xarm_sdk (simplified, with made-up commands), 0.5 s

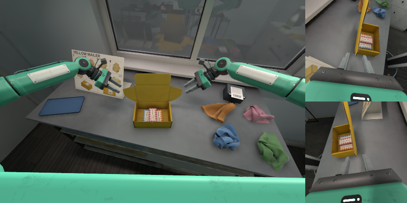R 632 -191 201, -1 71 -71, 100 0 -2, 40. L 626 209 202, 0 -71 -70, -100 -2 2, 40. Base. Head 1 50. Camera 132 1 678, 64 1 -77, 2 -100 0
right.set_servo_cartesian([631.9, -191.0, 201.3, -178.6, -44.8, 89.0])
right.set_gripper_position(310)
left.set_servo_cartesian([626.1, 209.3, 202.1, 178.0, -45.3, -87.5])
left.set_gripper_position(309)
base.move(0.0, 0.0, 0.0)
head.move(1.0, 50.1)

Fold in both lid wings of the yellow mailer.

right.set_servo_cartesian([632.3, -163.0, 171.8, -179.6, -44.9, 90.2])
left.set_servo_cartesian([622.1, 183.7, 172.4, 178.0, -45.3, -87.5])
base.move(-0.1, 0.0, 0.0)
